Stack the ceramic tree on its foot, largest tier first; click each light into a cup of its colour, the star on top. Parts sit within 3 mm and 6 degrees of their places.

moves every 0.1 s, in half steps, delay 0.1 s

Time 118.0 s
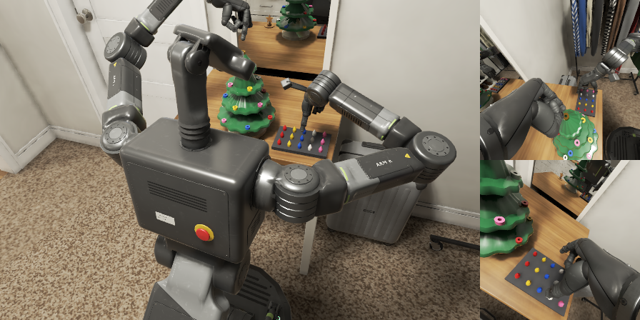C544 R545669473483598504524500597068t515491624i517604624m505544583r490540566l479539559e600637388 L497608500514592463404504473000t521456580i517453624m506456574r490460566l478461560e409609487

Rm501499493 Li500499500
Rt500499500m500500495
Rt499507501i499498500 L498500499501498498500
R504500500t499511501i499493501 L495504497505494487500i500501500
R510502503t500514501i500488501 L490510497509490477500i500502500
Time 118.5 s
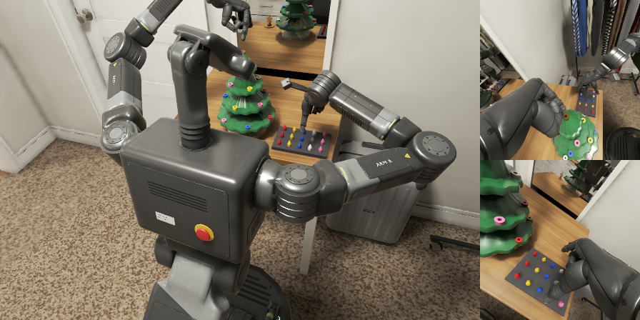C544 R545669473483598504524500597068t515491624i515603624m506543575r490540566l479539559e600637388 L498608500515592464404505472000t521456580i517452624m506456574r490460566l478461560e408609487

R511504504i500485501 L486512496512488472500i500501500
R510504506i500487500 L489512496513486470500i500499500
R512506507t500504498i500487500 L491510495513486470500
R513506505t500509499i500488500 L493512496513486470500
R512506503t500512500i500488500 L493514496513488470500i500498501e446532482
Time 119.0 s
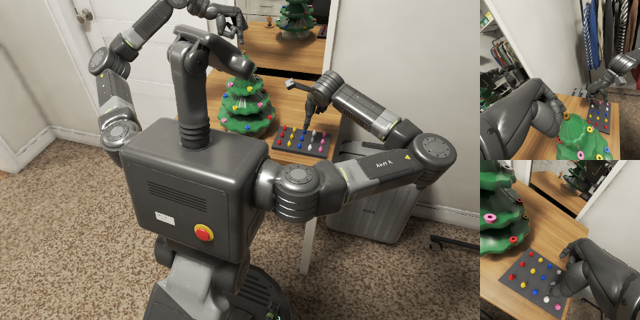C544 R548671474483598504524500597043t515505624i515582625m506543574r490540566l479539559e600638387 L496611500541588476412531463000t521456580i518454624m506456574r490460566l478461560e394619486

R511506504t500512500i500488500 L493514496512488472500i500498501
R511506504t500511500i500490500 L496508495507492481500
R511508504t500509500i500495500
R513506505t500509500i500497500
R513508505t501507499i501490498m500501499r500500499
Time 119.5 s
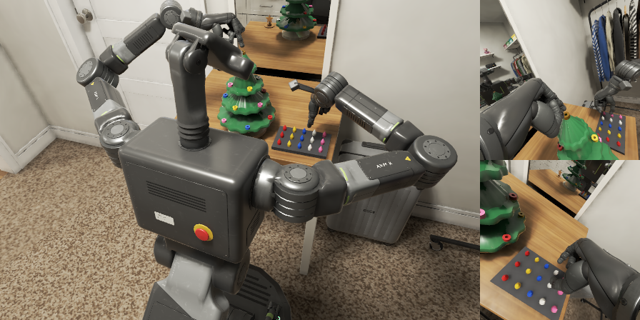C544 R552673476483598504524500597019t515522624i515569625m506543574r490540566l479539559e600639386 L496614500557581485422548460000t521456580i518453624m506456574r490460566l478461560e383625482

R511508504t500499500i500498500m500501500r500499500
R510508503t499500500r500500501
R508508502t501513497i501490497m500500499r500500499l500500499
R510508503t500501500i499502500m500500501r500501500l500500501
R509508505t500503499i500497499m501500500l501500500
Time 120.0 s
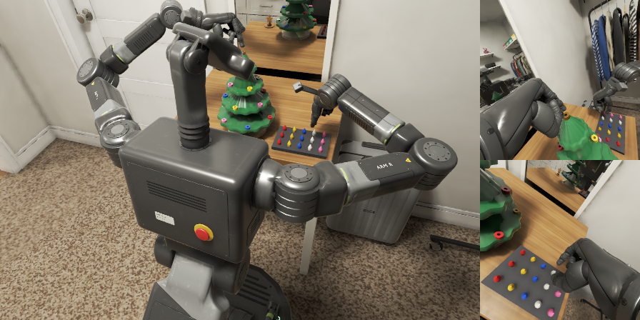C544 R555676477483598504524500597005t516532623i516559624m506544573r490540565l478539559e600640385 L496614500556581485421547460000t521456580i518453624m506456574r490460566l478461560e383625482

R507510504t499495502i499508502m500500501r500500501
R506512501
R506512501500502500500
R506510501
R503512502
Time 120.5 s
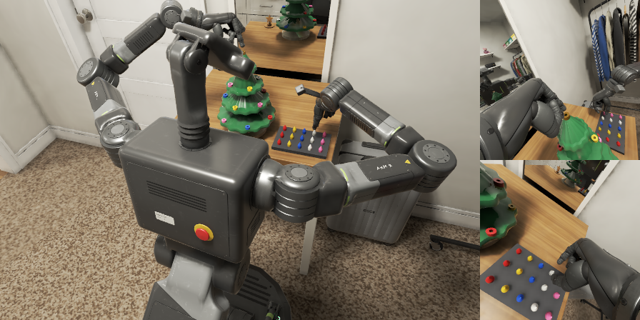C544 R557679479483598504524500597013t515527625i515567626m506544574r490540566l479539559e600641385 L496614500556581485421547460000t521456580i518453624m506456574r490460566l478461560e384625482

R504512500
R503514499
R501514498
R498514499
hold
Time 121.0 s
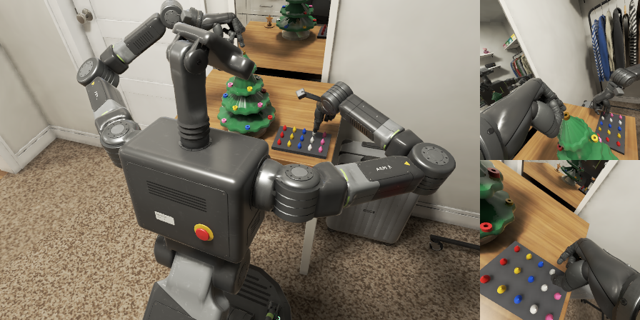C544 R557683479483598504525500597013t515527625i515567626m506544574r490540566l479539559e600643385 L496614500556581485421547460000t521456580i518453624m506456574r490460566l478461560e384625482

hold
hold
R499512497t500505500i500497500 L499506497
R501524498t500507500i500495500 L499512497
R501528498i500495500 L499514497
R500518500t500506500i500494500 L499512497
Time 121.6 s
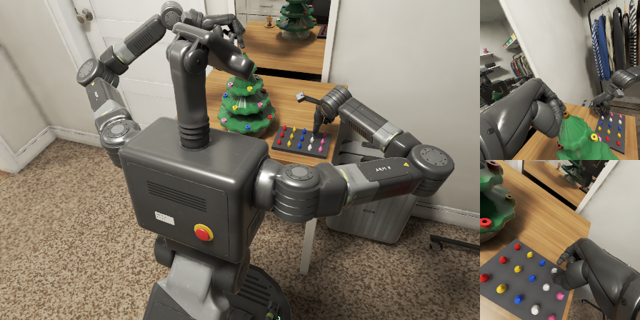C544 R557686479483598504524500597009t515531625i516564626m506544574r490540566l479539559e600645384 L496615500556581485421547460000t521456580i518453624m506456574r490460566l478461560e383626482

R498508499t500505500i500494500 L499512497
Rt500505500i500494500 L498510499
Rt500503499i500496499 L498510499
Rt501508497i502491497m500500498r500500498l500500499 L500512500i499500500
Rt501514495i502487495m500500497r500500497l500500497 L500514500
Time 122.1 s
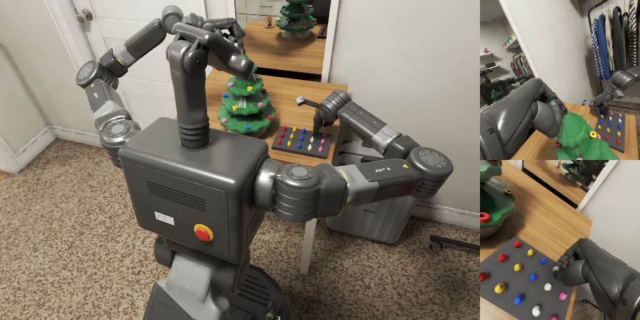C544 R557689479483598505525500597001t515535625i515559626m506544574r490540566l479539559e600646384 L496618500557581485422548460000t521456580i518451625m506456574r490460566l478461560e382627482

R500498500t502516494i503486494
R500492500t501516494i502485494m500500497r500500497l501500497 Li500502499
R500482500i502486495m500500497r500500497
R497470501500498500500m500500497l501501498 Li500503499
R495460504t502515495m500500497r500500497l500500498 Li501506498
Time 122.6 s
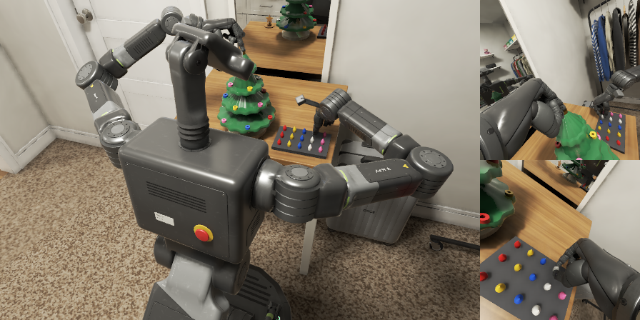C544 R557687479483598504525500597000t515537624i516558625m506544570r490540562l479539556e600645385 L496617500558580486422549460000t521456580i517450625m506456574r490460566l478461560e382627481

R487444511500494500500
R479428520500488500500i503485494m500500497r500500497l500500498 Li500504499
R465416533500480500500e488462549
R453412542500476500500m500500497r500501498l500501498e480458562
R446412550500474500500e473460570
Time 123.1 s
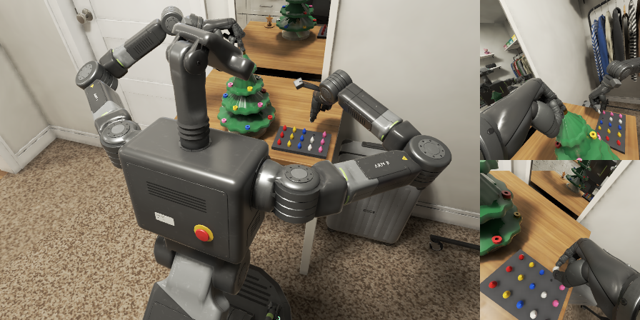C544 R553672483482598503516500599000t515537624i516558625m506544566r490540558l479540553e599639391 L496618500558581486422549460000t521456580i517451625m506456574r490460566l478461560e382627482

R442412552500470500500m500500497l500501499
R440414551500470500500m500501498r499501499l500501499
R440416551500470500500
R439416553502470501500
R440418551502472501500t503515495r500502499l500501500
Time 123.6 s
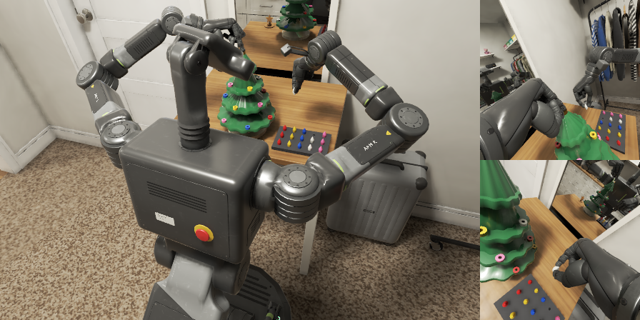C544 R537649497482598497488501599000t515537624i517558625m506545563r490541557l478541551e586627414 L496618500558580485422549460000t521456580i517452625m506456574r490460566l478461560e382628482

R436426544503476499500
R432440534501480498500
R437466521500486500500e453472537
R447488508502490501500e471484522 Li500502499
R462502499
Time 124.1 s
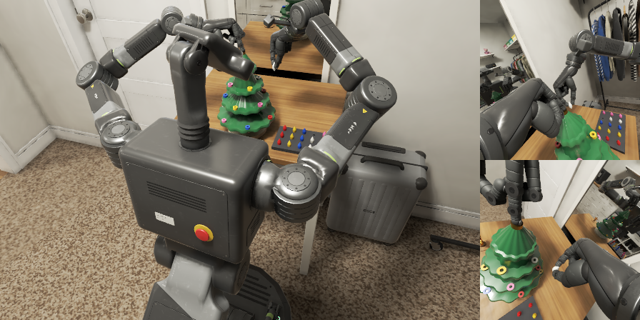C544 R522635506483598494470500596000t515537624i517558625m506545563r490543556l478542551e574620425 L496618500558580485422549460000t521456580i517452625m506456574r490460566l478461560e382627482

R475506495
R489504496 L503512499500500504500i500503499
Li500502499
hold
hold
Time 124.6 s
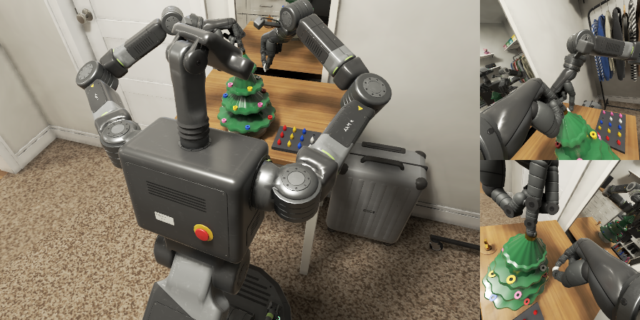C544 R516636506483598495469499595000t515537624i517558625m506545563r490543556l478542551e573620426 L496618500557581486422548461000t521456580i517453624m506456574r490460566l478461560e382627482

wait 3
R490500494
R477502491499500497500
R469504489500500496500
R471506490 Li500501499
R482508492501500498500 Li500501499
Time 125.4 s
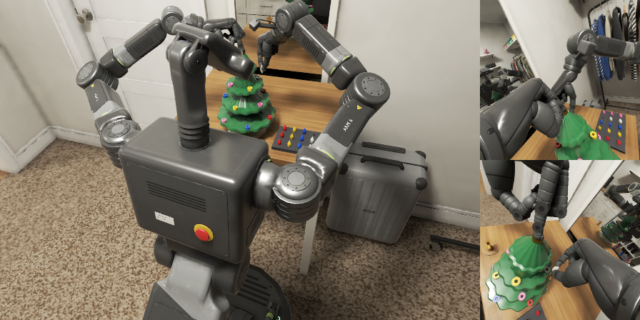C544 R512636505485599495469500595000t515537624i517558625m506545563r490543556l478542551e572620427 L496618500557581486422548461000t521456580i517453624m506456574r490460566l478461560e382627482

R491510495 Li500500499
R497510498
R501510498
R501510498
R501510498 Li500499500
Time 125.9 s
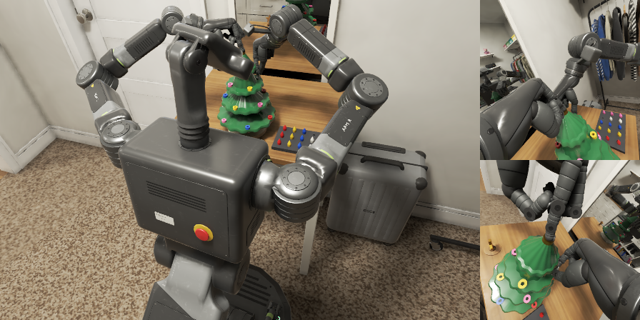C544 R510639504485599495469500595000t515536624i517558625m506545563r490543556l478542551e572621427 L496618500557581486422548461000t521456580i517453624m506456574r490460566l478461560e382627482

R499512497 Li499498500
R499514497
R501514498 Li499497500
hold
Li499497500
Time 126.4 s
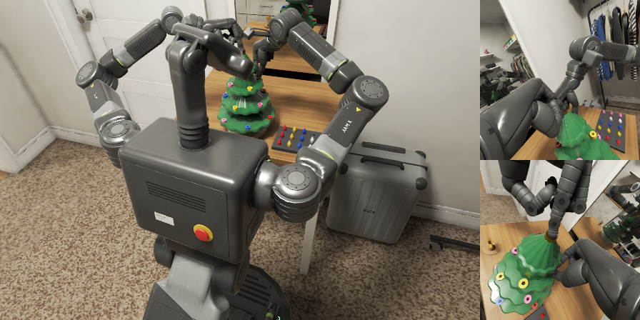C544 R510641504485599496469499595000t515536624i517558625m506545563r490543556l478542551e572622427 L496618500557581486422548461000t521456580i517452625m506456574r490460566l478461560e382627482

Li499497500
Rt503512496i501489496 Li499496500
R501502498t501504499i500496499
R499500497t500499500i500501500 Li499496501
R499498497t500499500
R501498498t500498500i500502500 Li499496501
R511492502t500498500i500502500
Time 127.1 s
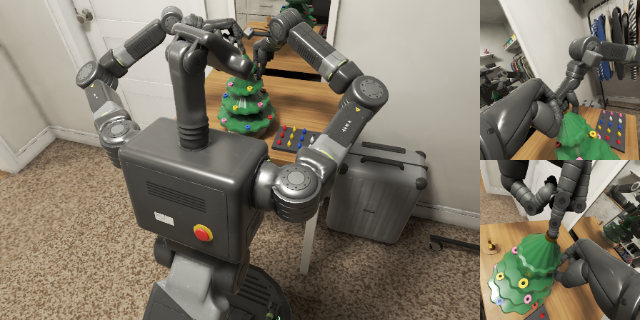C544 R510641504485599495469500595003t515535624i516560626m506545563r490543556l478542551e572622427 L496618500557581486422548461000t521456580i517450625m506456574r490460566l478461560e382627482

R523486504t501493500i500505500m500500502r500499501l500499501
R538482506500498500500t500492500i499506500m500501504r500500503 Li499497500
R549488503t500494500m500499505r500499504l501498505 Li499497500
R552512493500496500500m500498507r500497505l501499503
R550540481500496500500r500498506l501499506
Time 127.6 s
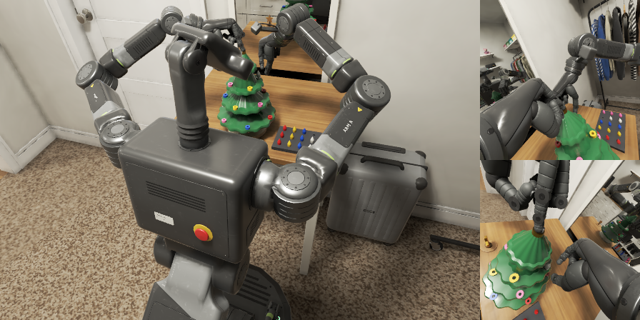C544 R516638505485599495468500595014t515527625i516566626m506545566r490543559l478541553e573622426 L496618500557581486422548461000t521456580i517450625m506456574r490460566l478461560e382627482

R542570467500494500500m500501503r500500504e548544461
R536586458499492502500m500500502r500501503l500499504e550552453
R531596454499490502500m500500502r500500502
R530598453499490502500m500500502
R526598455499490502500m500500502
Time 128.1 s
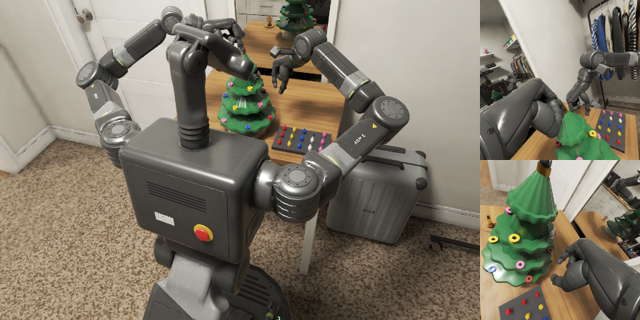C544 R527656497485599494462500593014t515526624i516567626m506544572r490541565l478539559e585633416 L496618500557581486422548460000t521456580i517450625m506456574r490460566l478461560e382627482

R522594462499492502500
R516582472499494502500 Li499496500
R510566483499496502500
R506550490e506518485
R502534497 Li499496501
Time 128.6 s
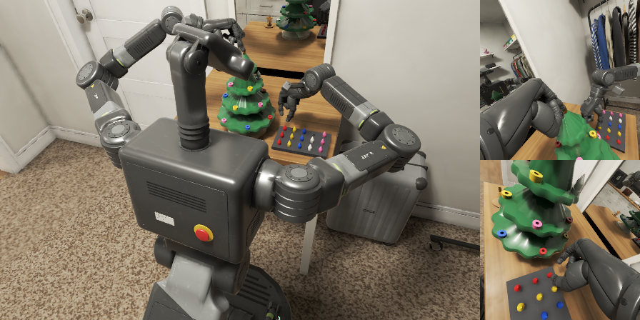C544 R532679489484598492456500590014t515526624i516567626m506543574r490541566l478539559e590646406 L496618500557581486422548460000t521456580i517450625m506456574r490460566l478461560e382627482

R501516498
hold
Li499496501
hold
R500500500t500503500i500496500 Li499497500
R500512500t500505500i500494500
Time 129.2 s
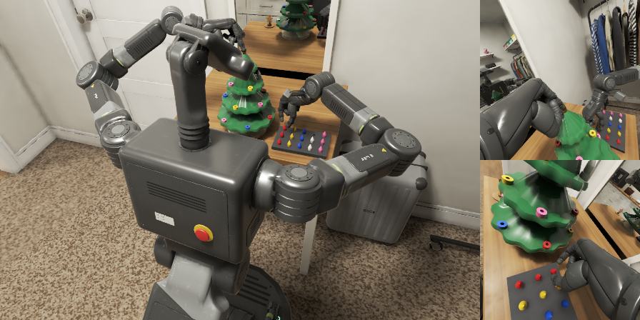C544 R532684488484598492456500590014t515526624i516567626m506544574r490541566l478539559e591648405 L496618500557581486422548460000t521456580i516447626m506456574r490460566l478461560e382627482

R500524500t500505500i500494500 Li500499500
R501524498t500505500i500494500 Li499499500
R501516498t500505500i501494500
R501508498t500505500i501494500 Li499498500
Rt500505500i501493500
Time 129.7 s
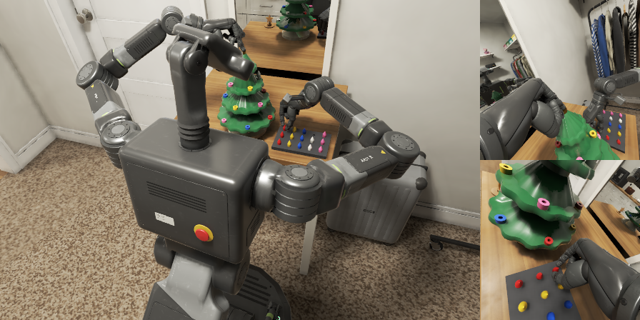C544 R532688488484598492456500590002t515534625i516558626m506544574r490541566l478539559e590650404 L496618500557581486422548460000t521456580i517449625m506456574r490460566l478461560e382627482

Rt500503499i500495498
Rt500509497i501490496m500500498r500500498l501501498
Rt501514495i502486494m500500497r500500497
Rt501515495i503486494m500500497l501500497
R501492498t501515495i503484494m500500497r500500497l500500498
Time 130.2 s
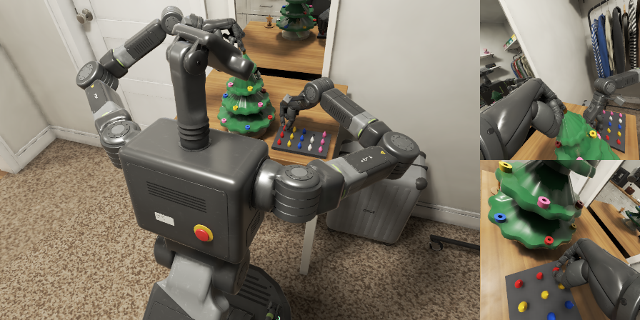C544 R532688489484598492456500590000t515535624i516556626m506544572r490541564l479540558e590650404 L496618500557581486422548460000t521456580i517450625m506456574r490460566l478461560e382627482

R500484500m500500497r500500497l500500498
R500472500m500500497l501500498
R498462503i502485494m500500497r500500497l501501498
R497444512
R497428526m500500497r500501497l500500498 Li499496501
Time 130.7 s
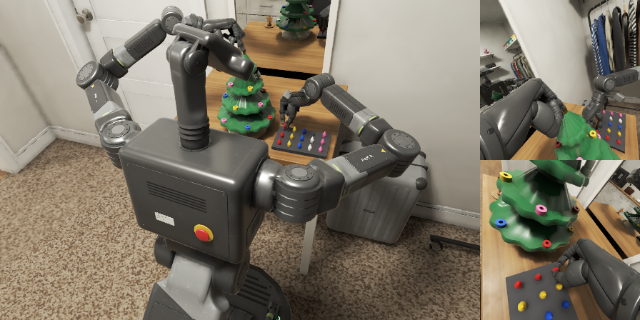C544 R532682489484598492456500590000t515535624i517555626m506544567r490540560l479540554e590647406 L496618500557581486422548461000t521456580i517450625m506456574r490460566l478461560e382627482

R495416541500502500500t503515495m500500497l500500498
R491408555
R489408563501502498500m500501498r499501498l500501499e459444559 Li499498500
R488412565e453442558
R483426557e451448553
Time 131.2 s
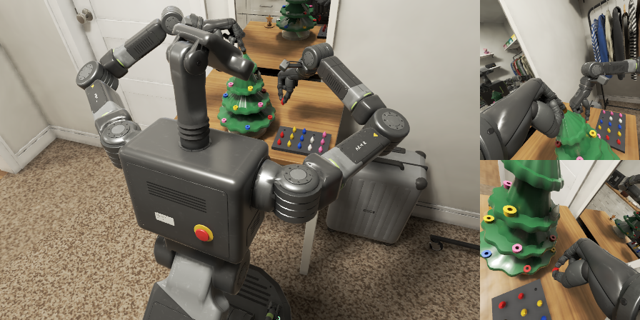C544 R530663500484598492457500590000t515535624i517555626m506544564r490541557l479540552e584638417 L496618500557581486422548460000t521456580i517448626m506456574r490460566l478461560e382627482

R476442546500502500500m500500499r500501499l500501499
R469464530
R464482514
R469498501
R478504494502500501500
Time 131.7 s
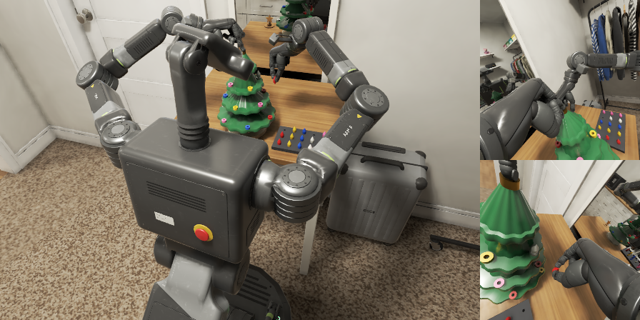C544 R523650511485598492458501591000t515535624i517555626m506545563r490543556l478542551e573628427 L496618500557581486422548461000t521456580i517450625m506456574r490460566l478461560e382627482

hold
R498502496
hold
hold
hold
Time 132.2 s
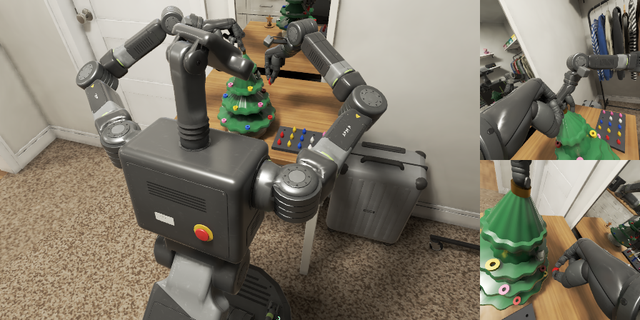C544 R520651510484598493458500591000t515535624i517555626m506545563r490543556l478542551e573629427 L496618500557581486422548460000t521456580i517450625m506456574r490460566l478461560e382627482

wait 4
R504498498
hold
Li499497500
Rt504516495i502486495
hold
R498498499
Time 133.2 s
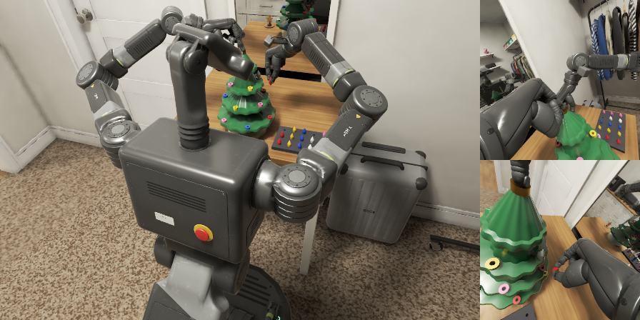C544 R520651510484598493458500591000t516536624i517556626m506545563r490543556l478542551e573629427 L496618500557581486422548460000t521456580i517449625m506456574r490460566l478461560e382627482

R488500493
R476502489498500499500
R473504487t501514495i501484494
R474506489498500499500 Li499497501
R482506492
